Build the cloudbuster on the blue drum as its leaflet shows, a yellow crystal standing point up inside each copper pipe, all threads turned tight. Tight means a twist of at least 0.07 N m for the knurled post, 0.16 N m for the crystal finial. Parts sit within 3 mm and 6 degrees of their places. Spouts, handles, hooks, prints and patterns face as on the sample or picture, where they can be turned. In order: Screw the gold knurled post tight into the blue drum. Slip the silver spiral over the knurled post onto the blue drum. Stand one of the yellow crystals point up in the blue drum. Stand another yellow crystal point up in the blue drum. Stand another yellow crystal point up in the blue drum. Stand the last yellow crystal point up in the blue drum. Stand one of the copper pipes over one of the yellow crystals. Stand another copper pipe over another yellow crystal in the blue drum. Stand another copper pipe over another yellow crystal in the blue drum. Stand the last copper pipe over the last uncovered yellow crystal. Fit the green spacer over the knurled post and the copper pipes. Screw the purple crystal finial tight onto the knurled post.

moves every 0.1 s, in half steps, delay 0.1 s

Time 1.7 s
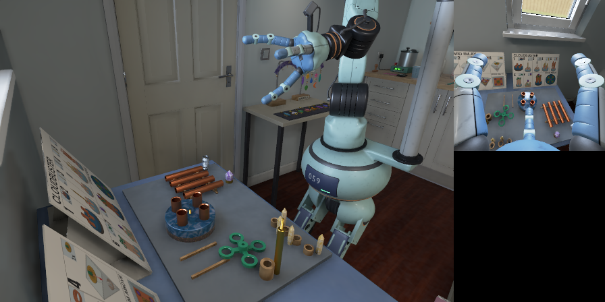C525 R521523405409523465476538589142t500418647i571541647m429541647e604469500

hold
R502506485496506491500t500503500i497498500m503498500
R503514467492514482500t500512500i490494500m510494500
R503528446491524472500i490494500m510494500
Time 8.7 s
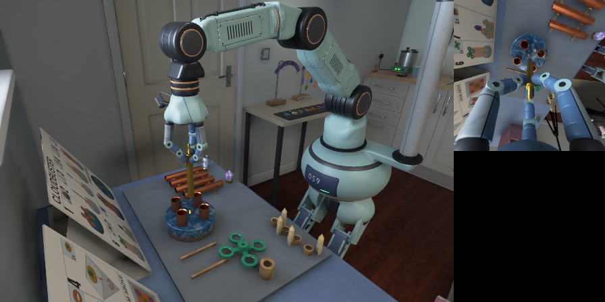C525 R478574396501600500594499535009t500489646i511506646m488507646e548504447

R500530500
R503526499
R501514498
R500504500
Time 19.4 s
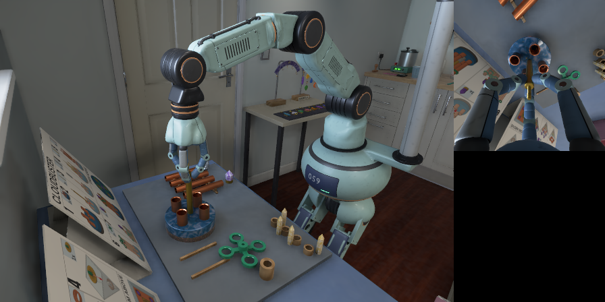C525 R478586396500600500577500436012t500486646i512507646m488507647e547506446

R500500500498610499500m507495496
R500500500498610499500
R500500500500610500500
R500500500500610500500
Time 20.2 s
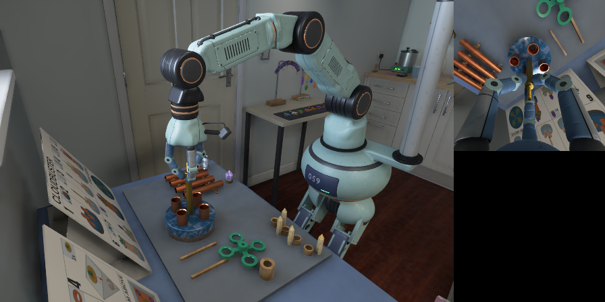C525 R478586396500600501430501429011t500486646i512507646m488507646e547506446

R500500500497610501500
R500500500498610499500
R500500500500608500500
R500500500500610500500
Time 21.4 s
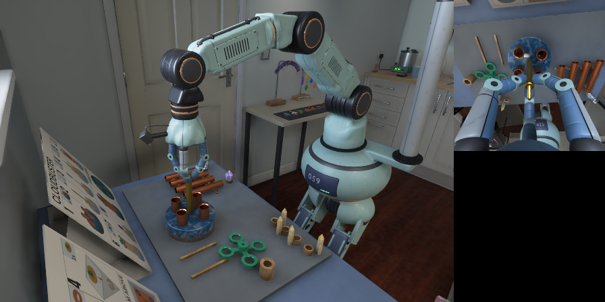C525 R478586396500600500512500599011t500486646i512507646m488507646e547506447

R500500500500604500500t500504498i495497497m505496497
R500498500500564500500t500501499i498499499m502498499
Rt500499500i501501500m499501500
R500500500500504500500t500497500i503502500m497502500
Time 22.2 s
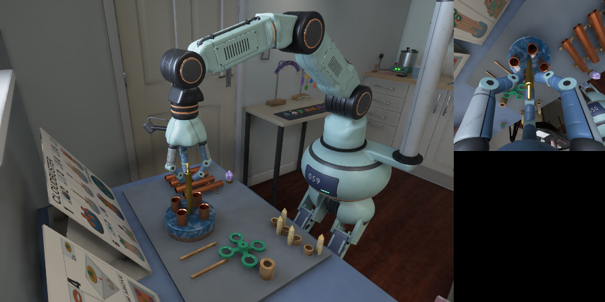C525 R478586396500600500566500575023t500480646i517510646m484510647e547506447

R500500500500492500500
R500500500500454500500i500500501
R500500500500412500500
R500500500500394500500
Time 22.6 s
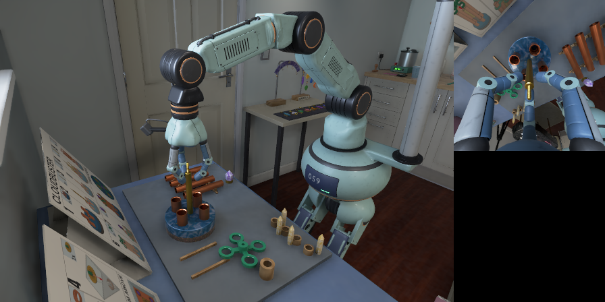C525 R478586396500600500546500589027t500479646i518510646m481511647e547506447

R500500500502390501500
R500500500502390501500
R500500500500390500500
R500500500500388500500
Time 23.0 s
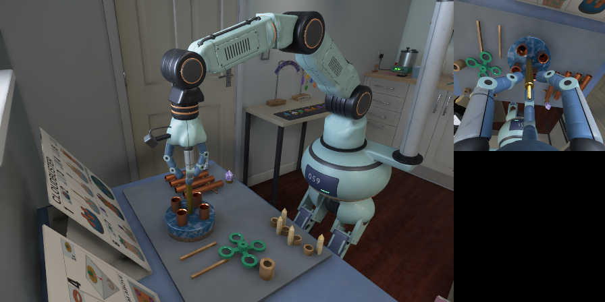C525 R478586396500600501466499594027t500479646i518510647m481511647e547506446

R500500500500390500500
R500500500500390500500
R500500500500390500500
R500500500500390500500
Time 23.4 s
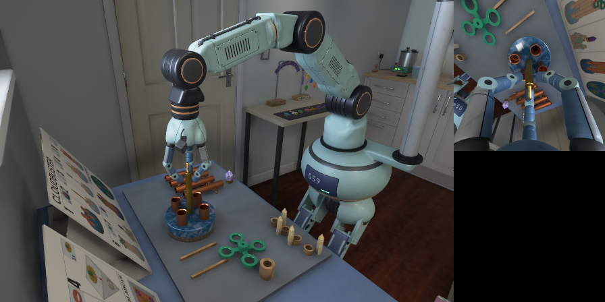C525 R478586396500600500408500539027t500479646i518510647m481511647e547506447

R500500500500390500500
R500500500503390499500
R500500500503390499500
R500500500500390500500
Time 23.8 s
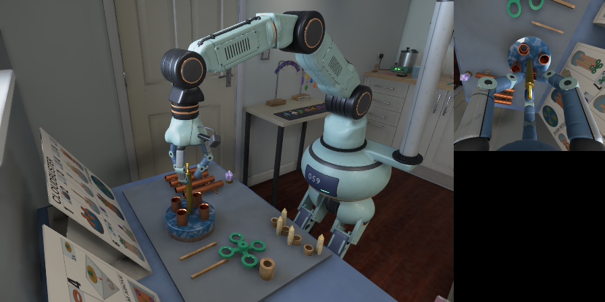C525 R478586396500600500409500458027t500479646i518510647m481511647e547506447

R500500500500392500500
R500500500500390500500
R500500500500390500500
R500500500502388501500
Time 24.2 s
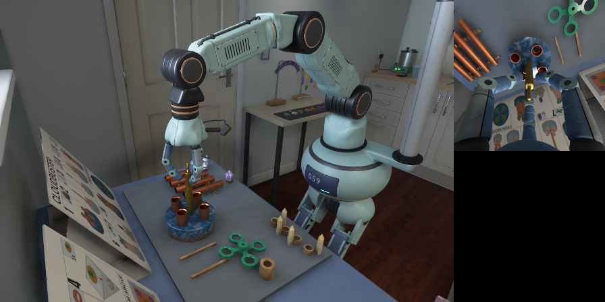C525 R478586396500600500469500405027t500479646i518510647m481511647e547506447

R500500500502390501500
R500500500500390500500
R500500500500390500500
R500500500502390501500
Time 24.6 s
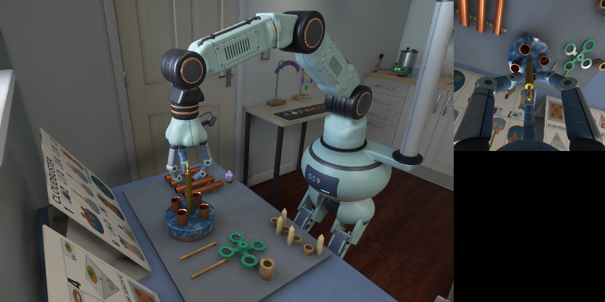C525 R478586396500600500549500413027t500479646i518510647m481511647e547506447

R500500500502390501500
R500500500500388500500
R500500500500390500500t500504500i495497500m505497500
R500500500502390501500
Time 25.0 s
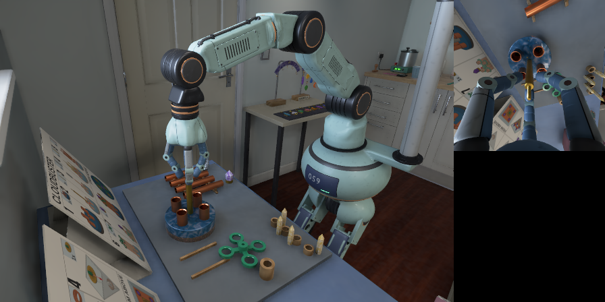C525 R478586396500600500598500478027t500479646i518510647m481511647e547506447

R500500500502398501500t500504500i495497500
R500500500500436500500t500504500i495497499m505497499
R500500500500478500500t500504501i495497500m505497500
Rt500504500i495497500
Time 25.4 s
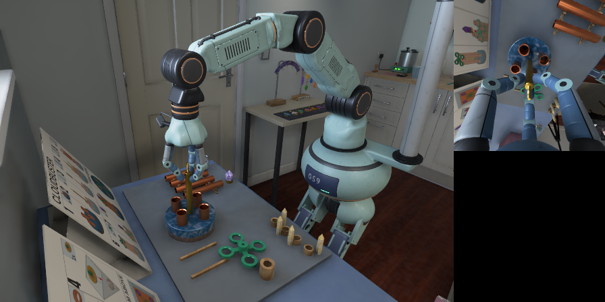C525 R478586396500600500593500536015t500484646i513507647m487508647e547506447

Ri500500499m500500499
Rt500503498i495497497m505497497
Rt500506497i491495494m509495495
hold
Rm508496496
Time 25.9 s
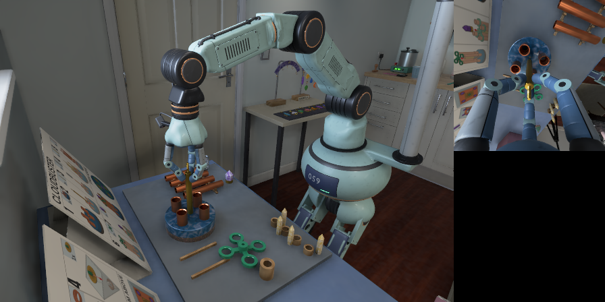C525 R478586396500600500593500536012t500486647i512507647m488507646e547506447

R500498500500508500500
R498498499500546500500
R498500499498586499500
R500500500498606499500
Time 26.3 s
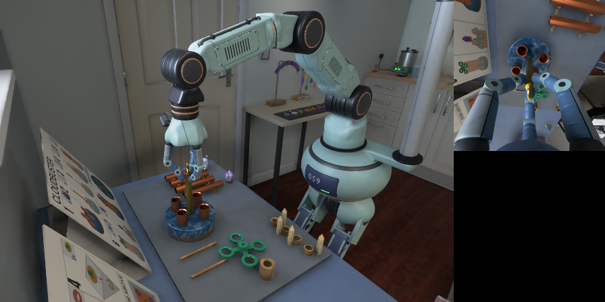C525 R478586396500600500599500513011t500486646i512506647m489507646e547506446

R500498500500610500500
R500498500500610500500
R500500500500610500500
R500500500500610500500
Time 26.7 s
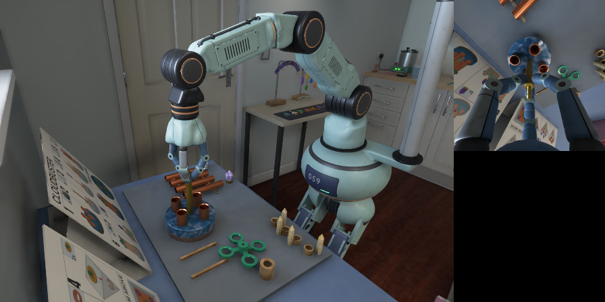C525 R478586396500600500577500437011t500486646i512506647m489507646e547506447

R500498500500610500500
R500498500498610499500
R500500500498610499500
R499500502500612500500
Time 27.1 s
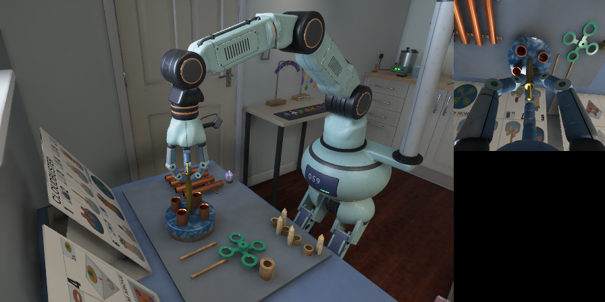C525 R478586396500600500506500400011t500486647i512506647m489507646e547506446

R500498500500610500500
R500498500500608500500
R500500500500610500500
R500500500500610500500t500505497i491497495m507495496
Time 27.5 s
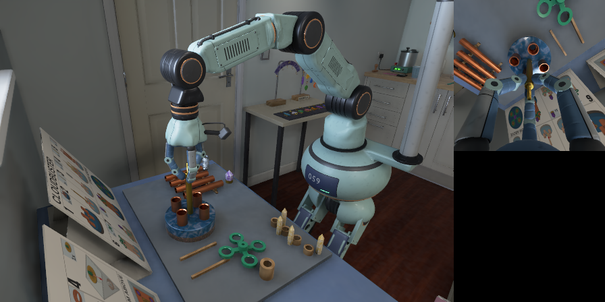C525 R478586396500600500430501428011t500486647i512506647m489507646e547506446

R500498500499610502500
R500498500497610501500
R500498500498608499500
R500498500500610500500
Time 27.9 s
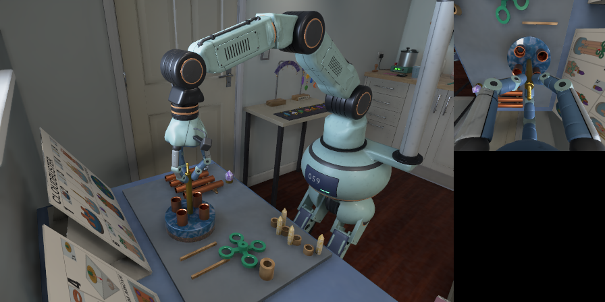C525 R478586396500600500400500502011t500486646i511507646m488507646e547506446

R500498500500610500500
R500498500499610502500
R500498500499610502500
R500498500498610499500
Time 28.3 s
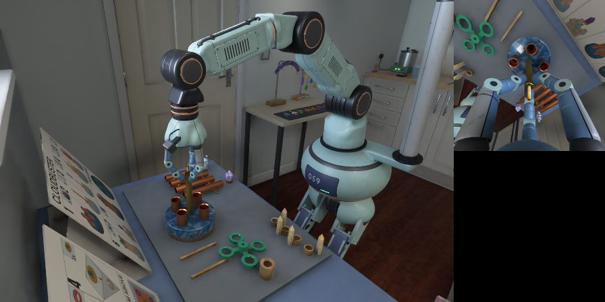C525 R478586396500600500435500576011t500486646i511507646m488507646e547506446

R500498500498610499500
R500498500500610500500
R500498500500608500500
R500498500500610500500
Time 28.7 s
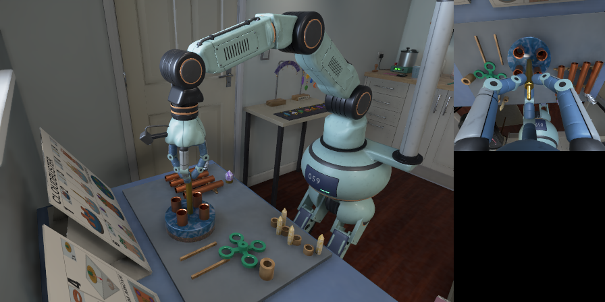C525 R478586396500600500511500599011t500486646i511507646m488507646e547507446

R500498500500602500500t500504498i494497497m506497497
R500498500499564502500t500501499i498499499m502499499
Rt500499500i501501500m499500500
R500498500500504500500t500497500i503502500m497501500
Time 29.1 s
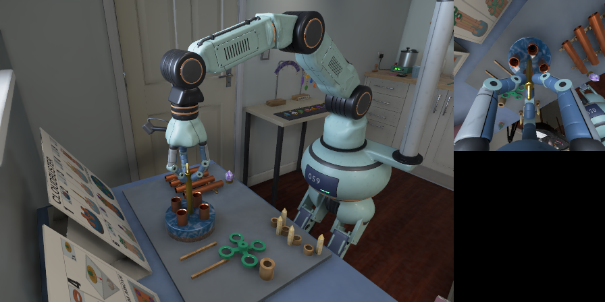C525 R478586396500600500565500576013t500486646i512507647m488507647e547506447

R500500500t500495500i504502500m496502500
Rt500493501i506503500m494503500
Rt500496500m496503500
Rt500498500
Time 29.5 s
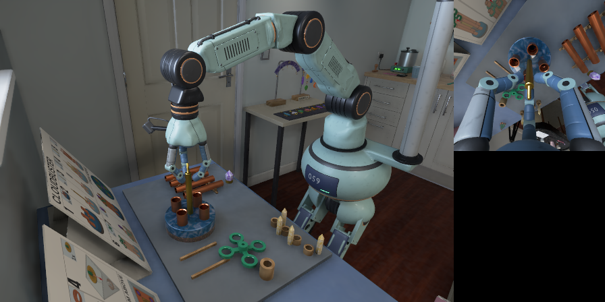C525 R478586396500600500565500576023t500480646i516510647m483510647e547506447

R500500500500492500500
R500500500500454500500
R500500500500414500500
R500500500502394501500
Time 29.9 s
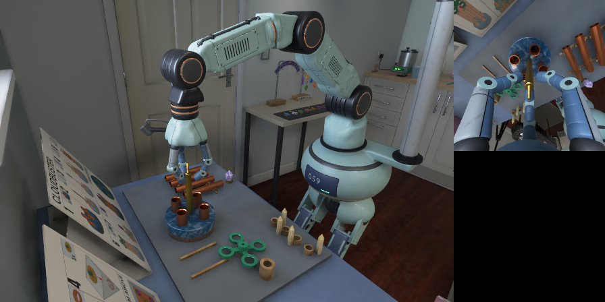C525 R478586396500600500545500589027t500479646i519511647m482511647e547506447

R500500500502390501500
R500500500500388500500
R500500500500390500500
R500500500500392500500
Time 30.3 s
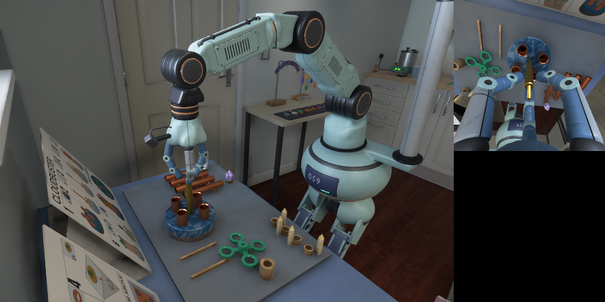C525 R478586396500600500465500594027t500479646i519511647m482511647e547506447

R500500500500392500500
R500500500502390501500
R500500500502390501500
R500500500501390498500
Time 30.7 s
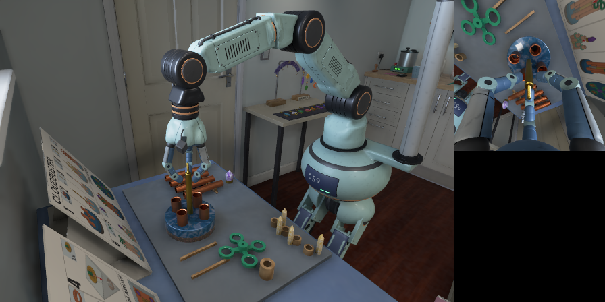C525 R478586396499600500407499538027t500479646i519511647m482511647e547506447

R500500500501390498500
R500500500500390500500
R500500500500390500500
R500500500502392501500
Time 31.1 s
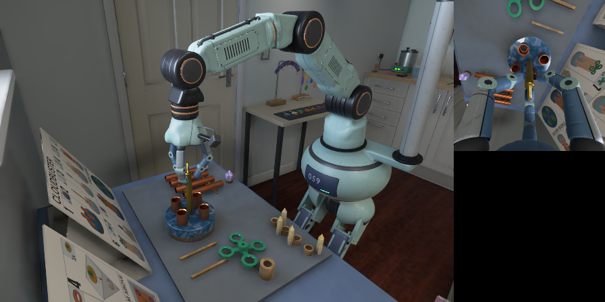C525 R478586396500600500410500457027t500479646i519511647m482511647e547506447

R500500500502392501500
R500500500500390500500
R500500500500388500500
R500500500502392501500
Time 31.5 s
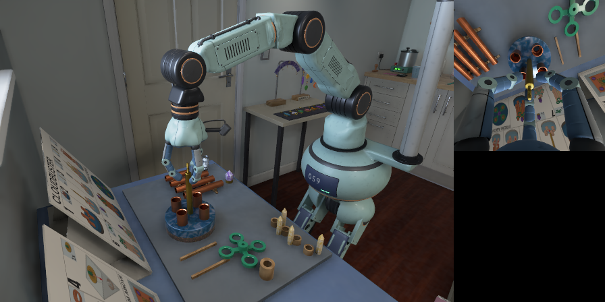C525 R478586396500600500470500405027t500479646i519511647m482511647e547506447

R500500500502390501500
R500500500501390498500
R500500500501390498500
R500500500500390500500
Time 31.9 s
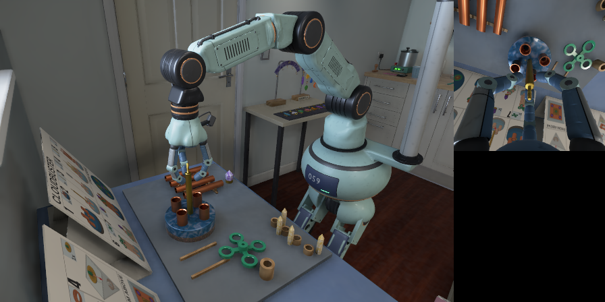C525 R478586396500600500550500413027t500479646i519511647m482511647e547506447

R500500500500388500500
R500500500502390501500
R500500500502392501500t500504500i496497500m504497500
R500500500500390500500
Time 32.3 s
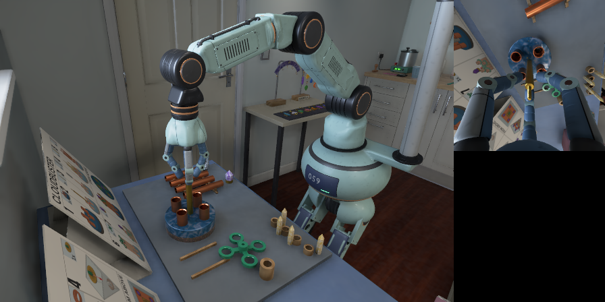C525 R478586396500600501598500478027t500479646i519511647m482511647e547507446

R500500500500396500500t500504500i496498500m504497500
R500500500500438500500t500504501i495498500m505497500
R500500500500478500500t500504501i495498500m505497500
R500500500t500504500i495497500m505497500
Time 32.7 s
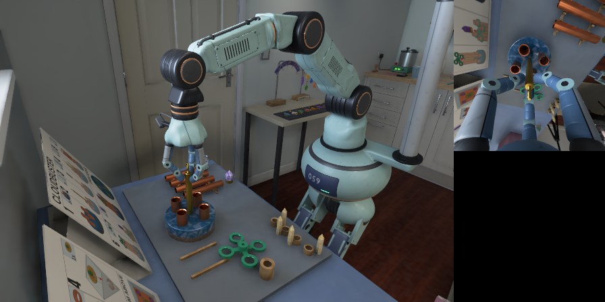C525 R478586396500600500593500537016t500484647i514508647m487508647e547506446

Rt500506500i495497500m501500500
Rt500504498i496498497m505497497
Rt500507497i492495495m509495495
Rt500504497i494496496m508495496
hold
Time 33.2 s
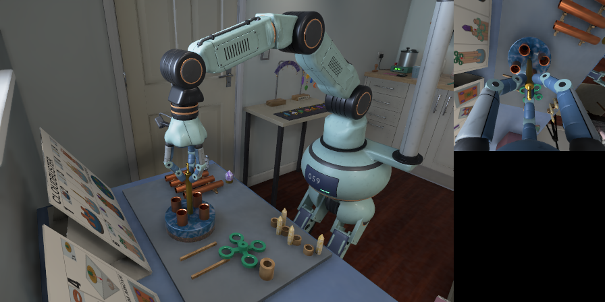C525 R478586396500600500593500537011t500487647i512507647m488507647e547506446

R500500500500506500500m507496497
R500500500500544500500i494497497
R500500500500584500500
R500500500500602500500
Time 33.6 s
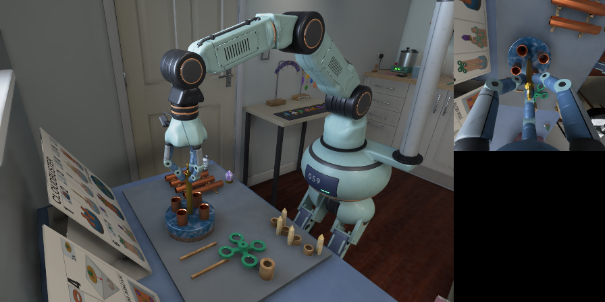C525 R478586396500600500599500515012t500486647i512507647m488507647e547506446

R500500500499606502500t500506497i493497496m507496496
R500500500499608502500i492496496m508495495
R500500500498608499500
R500500500498608499500
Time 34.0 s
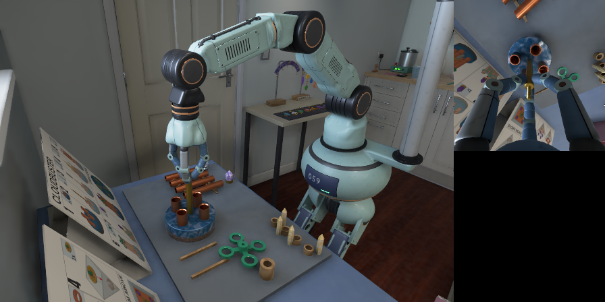C525 R478586396500600500580500440011t500486647i512507647m488507647e547506447

R500498500500606500500t500506497
R500498500500604500500
R500500500500604500500
R500498500498606499500
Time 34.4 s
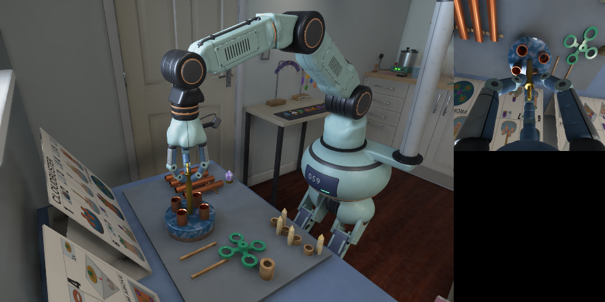C525 R478586396500600500513500401011t500487647i512507647m488507647e547506446

R500498500498606499500
R500500500500608500500
R500500500500608500500
R500498500500608500500
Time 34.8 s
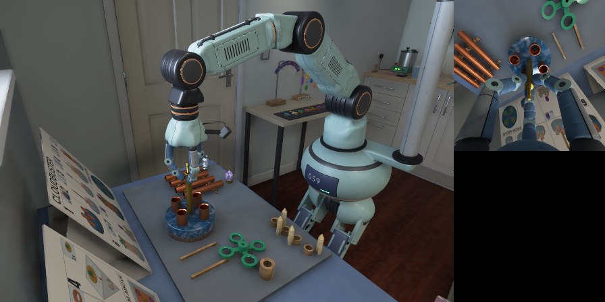C525 R478586396500600500438500422011t500486646i512507647m488507647e547506446

R500498500500608500500
R500500500500606500500
R500498500499606502500
R500498500499606502500
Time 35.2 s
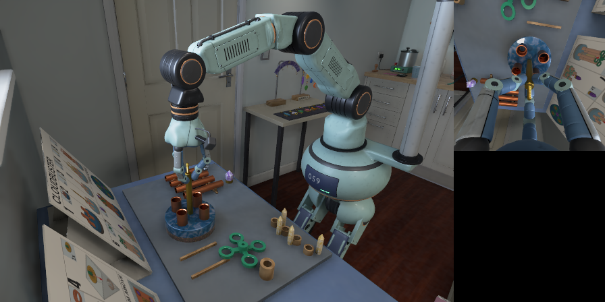C525 R478586396500600501401500490011t500486647i512507647m488507647e547507446

R500500500498608499500
R500500500498606499500
R500498500500606500500i491497496
R500498500500606500500
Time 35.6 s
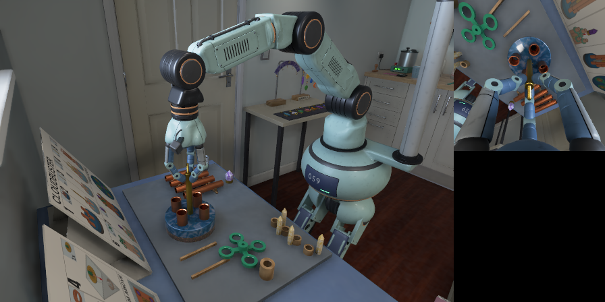C525 R478586396500600500424500565011t500486646i512507647m488507647e547507446

R500500500499606502500
R500498500499606502500
R500498500500600500500
R500500500500562500500
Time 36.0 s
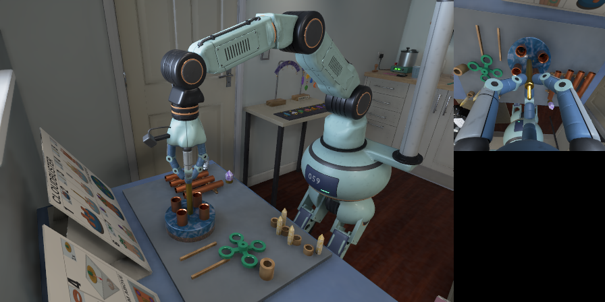C525 R478586396500600500493500600011t500487646i511507647m488507647e547506446

R500498500500522500500
hold
hold
Rt500505498i493497496m507495496
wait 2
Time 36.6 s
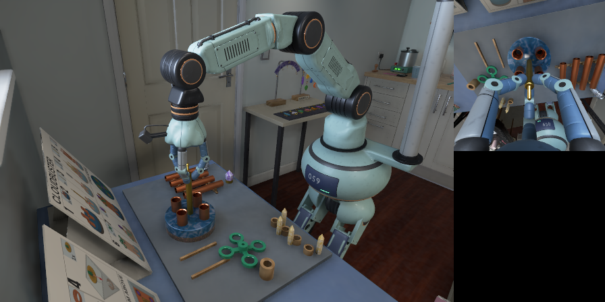C525 R478586396500600500511500599011t500486647i511507647m488507647e547507446

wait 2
R500498500500508500500t500509496i488493493m512493493
R500498500500518500500t500514492i482490488m519489488
R500498500500524500500t500516491i479488486m521488486
R500498500500526500500t500513493i483490489m518489489
